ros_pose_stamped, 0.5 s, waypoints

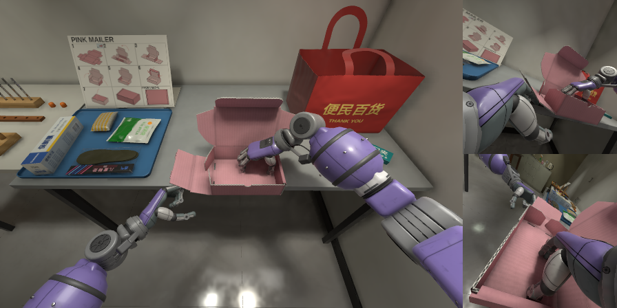R 533 -83 778, 1 2 -100, 16 99 2, 70, tips 15 5 124, 21 90 125, 4 89 125, -12 90 121. L 426 121 770, 23 -90 -38, -95 -11 -31, 39, tips 15 -9 124, 13 -83 125, 6 -43 74, -10 -40 66. Base. Head 0 49. Camera 176 1 1265, 66 0 -75, 0 -100 0
right_pose: {position: {x: 0.5335, y: -0.0833, z: 0.7780}, orientation: {x: 0.079, y: 0.997, z: 0.009, w: 0.006}}
right_gripper: {position: 0.0696}
right_thumb: {thumb_x: 0.0147, thumb_y: 0.0048, thumb_z: 0.1242}
right_index: {index_x: 0.0206, index_y: 0.0895, index_z: 0.1252}
right_middle: {middle_x: 0.0038, middle_y: 0.0891, middle_z: 0.1247}
right_ring: {ring_x: -0.0120, ring_y: 0.0902, ring_z: 0.1214}
left_pose: {position: {x: 0.4256, y: 0.1208, z: 0.7704}, orientation: {x: 0.562, y: -0.613, z: 0.491, w: 0.262}}
left_gripper: {position: 0.0391}
left_thumb: {thumb_x: 0.0149, thumb_y: -0.0091, thumb_z: 0.1245}
left_index: {index_x: 0.0127, index_y: -0.0833, index_z: 0.1251}
left_middle: {middle_x: 0.0062, middle_y: -0.0432, middle_z: 0.0741}
left_ring: {ring_x: -0.0099, ring_y: -0.0403, ring_z: 0.0662}
base: {forward: 0.0000, left: 0.0000, turn_left: 0.000}
head: {pan: -0.001, tilt: 0.849}

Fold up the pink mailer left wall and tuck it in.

right_pose: {position: {x: 0.5317, y: -0.0853, z: 0.7631}, orientation: {x: 0.081, y: 0.997, z: 0.001, w: -0.001}}
right_gripper: {position: 0.0716}
right_thumb: {thumb_x: 0.0136, thumb_y: 0.0057, thumb_z: 0.1251}
right_index: {index_x: 0.0206, index_y: 0.0897, index_z: 0.1253}
right_middle: {middle_x: 0.0021, middle_y: 0.0953, middle_z: 0.1271}
right_ring: {ring_x: -0.0121, ring_y: 0.0901, ring_z: 0.1214}
left_pose: {position: {x: 0.4346, y: 0.1188, z: 0.7970}, orientation: {x: 0.479, y: -0.749, z: 0.409, w: 0.207}}
left_gripper: {position: 0.0405}
left_thumb: {thumb_x: 0.0150, thumb_y: -0.0096, thumb_z: 0.1244}
left_index: {index_x: 0.0169, index_y: -0.0855, index_z: 0.1252}
left_middle: {middle_x: 0.0063, middle_y: -0.0434, middle_z: 0.0739}
left_ring: {ring_x: -0.0099, ring_y: -0.0406, ring_z: 0.0655}
base: {forward: 0.0006, left: -0.0001, turn_left: 0.000}
head: {pan: -0.008, tilt: 0.852}
